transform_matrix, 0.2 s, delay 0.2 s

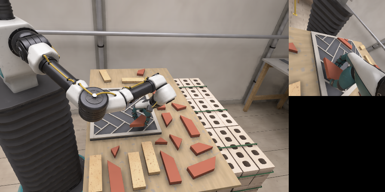R 312 -503 973, 0 0 -100, -15 99 0, 43, tips 16 16 125, 23 75 125, 6 75 125, -10 43 56, -22 42 51. Base. Camera -246 -960 1616, 64 52 -57, 67 -74 8
matrix: -0.988 -0.155 0.003 0.312 -0.155 0.988 0.004 -0.503 -0.003 0.003 -1.000 0.973; gripper: 0.043; thumb: 0.016 0.016 0.125; index: 0.023 0.075 0.125; middle: 0.006 0.075 0.125; ring: -0.010 0.043 0.056; little: -0.022 0.042 0.051
base: 0.000 0.000 0.000

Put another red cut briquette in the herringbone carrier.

matrix: -0.988 -0.155 0.000 0.314 -0.155 0.988 0.003 -0.502 -0.001 0.003 -1.000 0.973; gripper: 0.029; thumb: 0.018 0.052 0.114; index: 0.022 0.058 0.121; middle: 0.006 0.057 0.119; little: -0.021 0.042 0.051
base: 0.000 0.000 0.001
